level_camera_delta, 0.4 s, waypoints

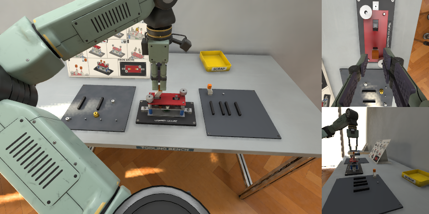R -4 307 401, 0 100 0, -5 0 -100, 30. Base. Camera 1320, 0 73 68, 100 0 0

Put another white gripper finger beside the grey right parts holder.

R500531500 B500500500
